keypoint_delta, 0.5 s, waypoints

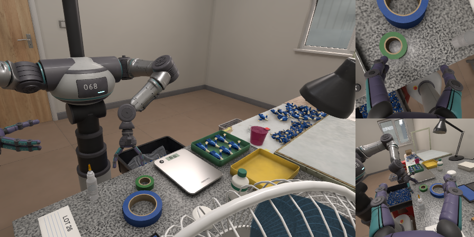R -318 243 429, 85 7 52, 51 14 -85, 83, tips 0 -50 96, 8 49 97, -8 49 97. L -143 434 585, 10 89 -45, -97 0 -22, 81, tips 0 47 96, 8 -46 97, -8 -46 97. Camera 1244, 2 40 91, 100 -5 0

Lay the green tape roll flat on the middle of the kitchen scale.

R500500500 L518501498504499501494500495t500495502i500502501m500502501
